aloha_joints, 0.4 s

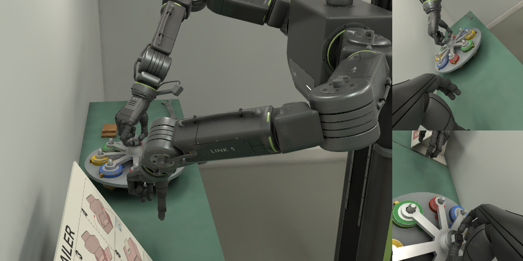R joints 108 21 -128 98 75 -27 44, 537 -1 883, -1 -2 -100, 69 72 -2, 13, tips 14 22 90, 14 58 91, 5 37 61, -8 33 54, -18 32 48. L joints 92 66 -108 93 122 -50 -58, 507 281 878, 0 0 -100, -34 94 0, 62, tips 13 -2 105, 20 -77 106, 5 -77 105, -9 -34 55, -18 -33 50. Torso joints 680. Base. Camera 539 1175 1419, -12 -91 -39, -99 13 1
[1.609, 1.148, -1.886, 1.631, 2.128, -0.867, -1.018, 0.77, 0.013, -0.002, 0.105, 0.020, -0.077, 0.106, 0.005, -0.077, 0.105, -0.009, -0.034, 0.055, -0.018, -0.033, 0.050, 1.881, 0.361, -2.231, 1.715, 1.309, -0.471, 0.768, 0.16, 0.014, 0.022, 0.090, 0.014, 0.058, 0.091, 0.005, 0.037, 0.061, -0.008, 0.033, 0.054, -0.018, 0.032, 0.048, 0.680, 0.000, 0.000, 0.000]

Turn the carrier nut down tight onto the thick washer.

[1.626, 1.149, -1.900, 1.632, 2.135, -0.869, -1.018, 0.78, 0.013, -0.002, 0.105, 0.020, -0.077, 0.106, 0.005, -0.077, 0.106, -0.009, -0.034, 0.055, -0.018, -0.033, 0.049, 1.549, 0.438, -1.773, 1.414, 2.002, -0.841, -0.746, 0.12, 0.014, 0.025, 0.089, 0.014, 0.055, 0.090, 0.004, 0.037, 0.062, -0.008, 0.033, 0.055, -0.018, 0.032, 0.050, 0.677, 0.000, 0.000, 0.000]
